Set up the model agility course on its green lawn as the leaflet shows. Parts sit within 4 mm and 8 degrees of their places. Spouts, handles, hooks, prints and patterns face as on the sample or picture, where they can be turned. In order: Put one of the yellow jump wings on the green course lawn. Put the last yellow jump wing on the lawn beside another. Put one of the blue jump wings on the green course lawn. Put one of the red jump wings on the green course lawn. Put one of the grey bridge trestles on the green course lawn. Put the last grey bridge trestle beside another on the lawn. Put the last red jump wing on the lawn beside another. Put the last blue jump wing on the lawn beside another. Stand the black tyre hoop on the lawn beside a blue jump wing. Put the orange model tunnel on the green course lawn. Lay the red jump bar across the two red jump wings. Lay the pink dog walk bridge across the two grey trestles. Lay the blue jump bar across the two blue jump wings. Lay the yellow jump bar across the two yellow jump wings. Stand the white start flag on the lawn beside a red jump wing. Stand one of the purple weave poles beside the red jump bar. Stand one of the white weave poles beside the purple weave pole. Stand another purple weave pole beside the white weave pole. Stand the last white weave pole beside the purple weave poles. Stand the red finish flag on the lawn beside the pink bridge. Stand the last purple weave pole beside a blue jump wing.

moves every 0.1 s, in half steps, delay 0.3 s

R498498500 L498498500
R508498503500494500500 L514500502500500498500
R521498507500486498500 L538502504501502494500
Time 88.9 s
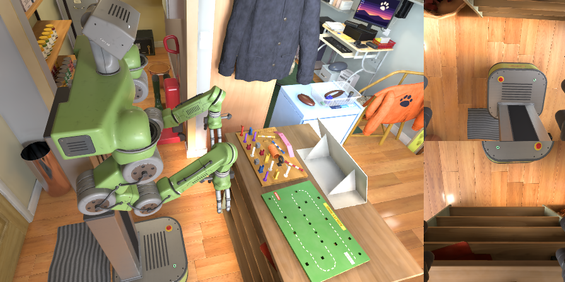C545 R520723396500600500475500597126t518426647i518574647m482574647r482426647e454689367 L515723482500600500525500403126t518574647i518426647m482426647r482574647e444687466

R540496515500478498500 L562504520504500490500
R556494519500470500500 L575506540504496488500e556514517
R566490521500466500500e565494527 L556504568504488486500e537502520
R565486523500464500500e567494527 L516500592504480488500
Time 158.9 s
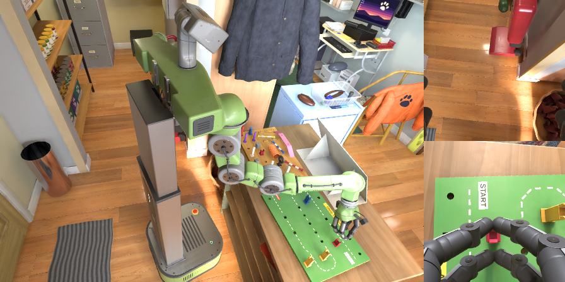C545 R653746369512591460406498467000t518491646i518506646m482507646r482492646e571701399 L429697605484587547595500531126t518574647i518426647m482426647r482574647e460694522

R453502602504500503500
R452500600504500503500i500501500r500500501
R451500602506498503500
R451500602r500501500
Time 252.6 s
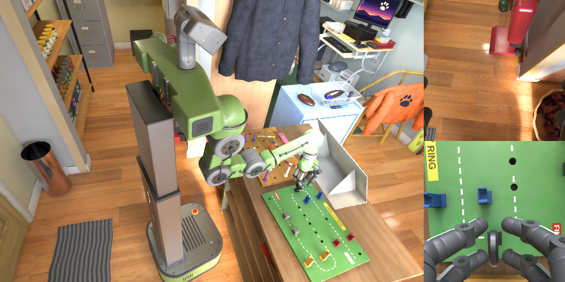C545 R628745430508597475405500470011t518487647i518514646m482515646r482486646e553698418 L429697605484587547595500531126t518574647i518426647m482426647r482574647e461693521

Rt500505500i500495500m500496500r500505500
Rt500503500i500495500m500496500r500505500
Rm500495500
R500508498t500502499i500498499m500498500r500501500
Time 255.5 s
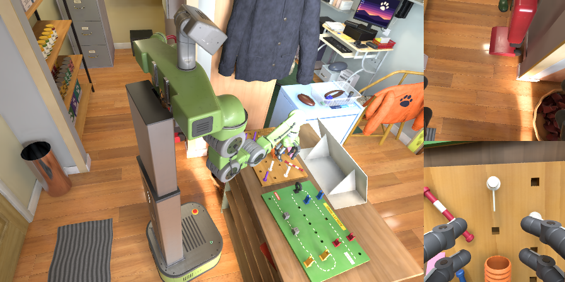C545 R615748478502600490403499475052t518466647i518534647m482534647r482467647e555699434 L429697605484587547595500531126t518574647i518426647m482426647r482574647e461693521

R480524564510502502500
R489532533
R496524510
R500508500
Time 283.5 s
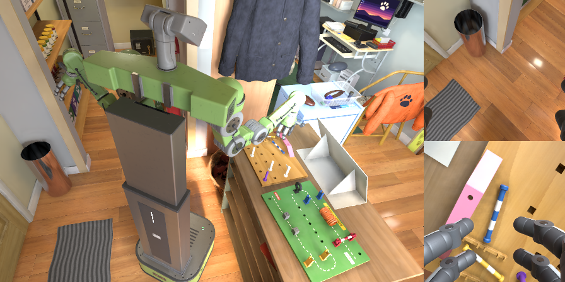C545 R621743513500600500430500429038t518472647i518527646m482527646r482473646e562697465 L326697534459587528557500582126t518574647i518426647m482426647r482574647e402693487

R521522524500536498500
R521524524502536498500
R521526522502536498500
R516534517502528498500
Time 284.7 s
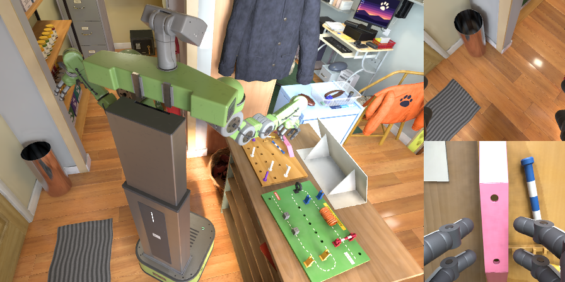C545 R630757524500600500404500474038t518472647i518527646m482527646r482473646e571694474 L326697534459587528557500582126t518574647i518426647m482426647r482574647e402693487

hold
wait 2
R498508498
R496520497
R496526497502498500500
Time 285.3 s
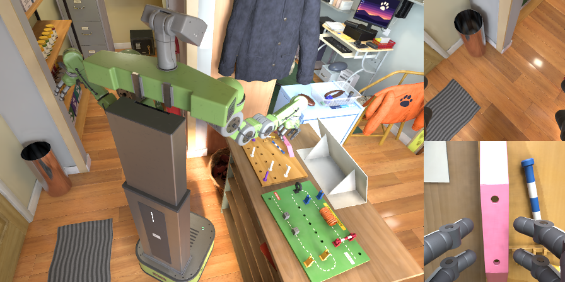C545 R630756524500600500404500474038t518472647i518527646m482527646r482473646e571694474 L326697534459587528557500582126t518574647i518426647m482426647r482574647e402693487

R498524498
R500514498
hold
hold
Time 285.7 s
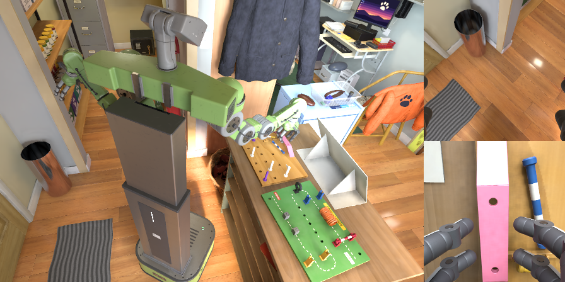C545 R629761524500600500404500473038t518472647i518527646m482527646r482473646e571696473 L326697534459587528557500582126t518574647i518426647m482426647r482574647e402693487

Rt500503500i500498500m500498500r500502500
Rt500505500i500496500m500495500r500505500
Rt500505500
Rt500505500i500496500m500495500r500505500
Rt500505500i500496500m500495500r500505500
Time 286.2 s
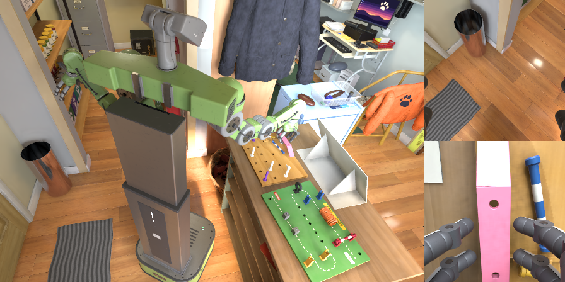C545 R630762524500600500404500473037t518473647i518527646m482527646r482473646e571696473 L326697534459587528557500582126t518574647i518426647m482426647r482574647e402693487

Rt500501500i500496500
Rt500504498i500494498m500493498r500507498
Rt500513495i500481493m500481493r500519493
Rt500522491i500471487m500471486r500529486
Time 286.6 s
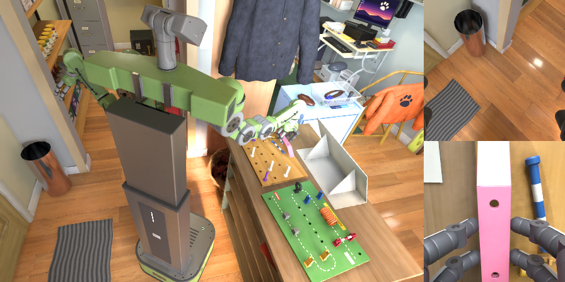C545 R630762524500600500404500473028t518479647i518523646m482522647r482478647e571696473 L326697534459587528557500582126t518574647i518426647m482426647r482574647e402693487

Rt500522490i500470486m500469485r500531485
hold
Ri500470486
hold
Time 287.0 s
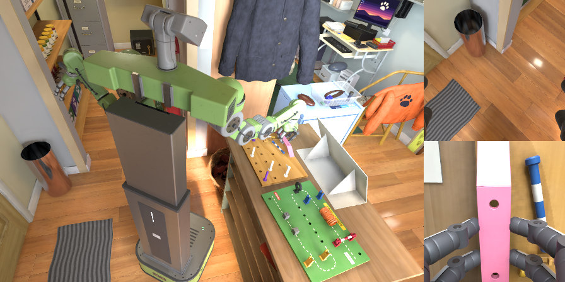C545 R630762524500600500404500473024t518481646i518521646m482520646r482480646e571696473 L326697534459587528557500582126t518574647i518426647m482426647r482574647e402693487

hold
R499474496
R499446494
R498418486
R494404473
R491402452
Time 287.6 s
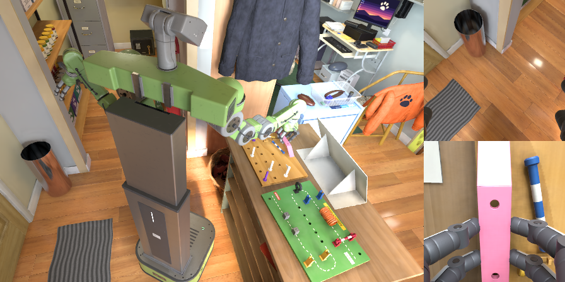C545 R630760523500600500404500473024t518481646i518521646m482520646r482480646e571696473 L327697534459587528557500582126t518574647i518426647m482426647r482574647e402693487

R489416431
R486442413
R484464398498498502500
R483486390
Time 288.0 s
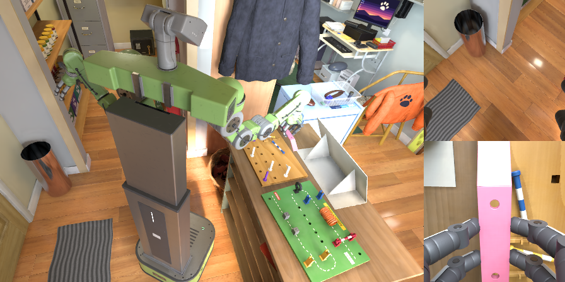C545 R629742518501600501404501473024t518481646i518521646m482520646r482480646e569694470 L326697534459587528557500582126t518574647i518426647m482426647r482574647e402693487

R482500388498498502500
R482512388
R482516388498498502500
R482516388
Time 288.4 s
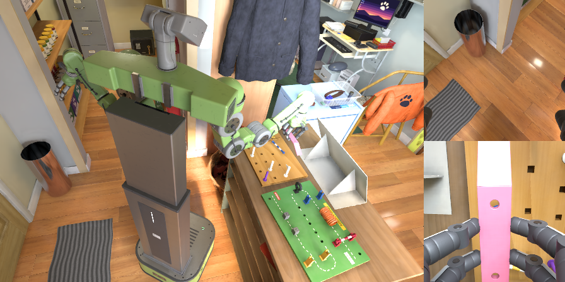C545 R626733499501600501404501472024t518481646i518521646m482520646r482480646e564696458 L326697534459587528557500582126t518574647i518426647m482426647r482574647e402693487

R482516388498498502500
R482516388
R482516388
R482516388498498502500
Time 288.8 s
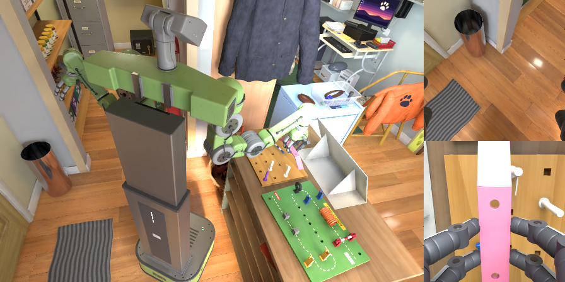C545 R622736476501600501404501471024t518481646i518521646m482520646r482480646e555699446 L326697534459587528557500582126t518574647i518426647m482426647r482574647e402693487

R482516388
R484516388498498500500
R484516388
R481516390500498500500
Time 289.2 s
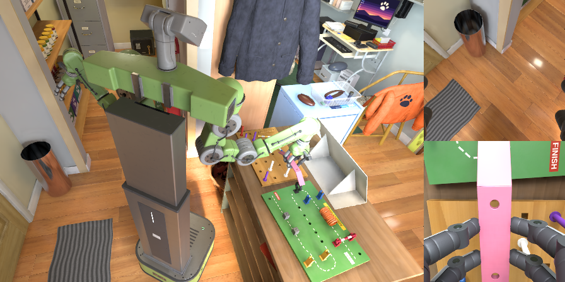C545 R618739453500600501405501470024t518481646i518521646m482520646r482480646e547702436 L326697534459587528557500582126t518574647i518426647m482426647r482574647e402693487

R481516390
R483516390498498502500
R483516390
R483514392498498500500
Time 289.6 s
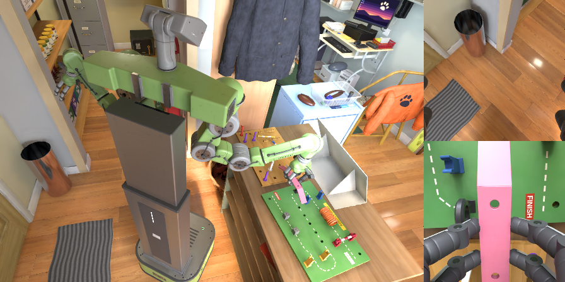C545 R615742430501600501405501469024t518481646i518521646m482520646r482480646e541703430 L326697534459587528557500582126t518574647i518426647m482426647r482574647e402693487

R483516392
R482524396498498500500
R483536404
R490546436
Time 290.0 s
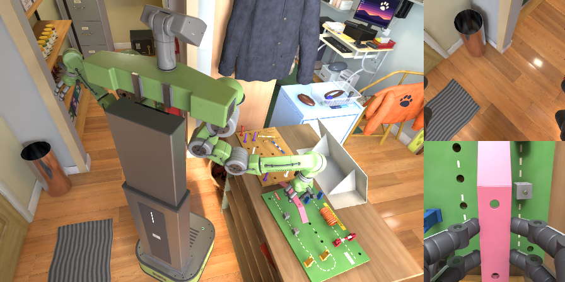C545 R611746407500600501405501467024t518481646i518521646m482520646r482480646e539704425 L326697534459587528557500582126t518574647i518426647m482426647r482574647e402693487

R497546469
R499532492
hold
hold
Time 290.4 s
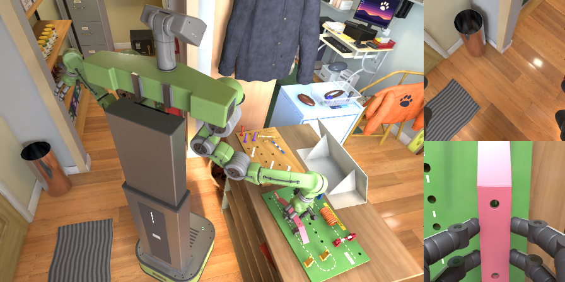C545 R608753388500600501406501466024t518481646i518521646m482520646r482480646e540706420 L326697534459587528557500582126t518574647i518426647m482426647r482574647e402693487

hold
hold
hold
hold
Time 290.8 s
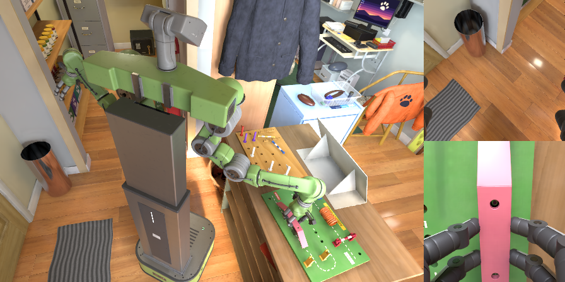C545 R608757387501600500406500466024t518481646i518521646m482520646r482480646e540708420 L326697534459587528557500582126t518574647i518426647m482426647r482574647e402693487

R500502502
Re498470502
R500500500
hold
hold
